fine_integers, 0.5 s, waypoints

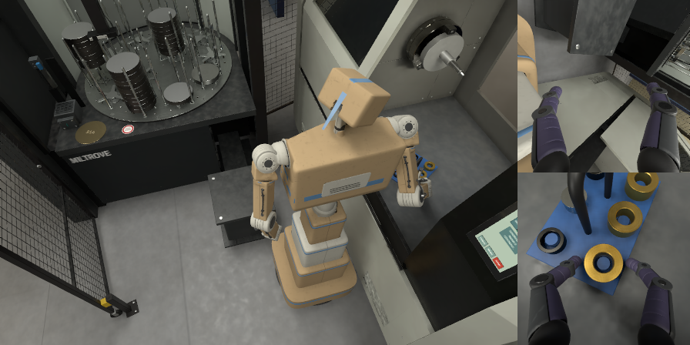R 50 -546 869, 48 -37 -80, -62 -78 0, 68, tips 0 -43 146, 0 42 147. L 146 267 776, 79 -12 -60, 59 40 70, 126, tips 0 75 146, 0 -74 147. Base. Camera -732 432 2433, 57 -9 -82, -24 -97 -6
5025,-54574,86858,26402,-9176,8899,6839,0,-4301,14631,0,4198,14679,14569,26702,77564,12939,18545,4980,12610,0,7456,14602,0,-7406,14655,0,0,0

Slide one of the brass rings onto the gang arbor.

4960,-54517,86960,26409,-9244,8880,4858,0,-3486,14636,0,3423,14683,14656,26643,77561,12957,18574,4924,12610,0,7458,14600,0,-7410,14652,22,-65,0
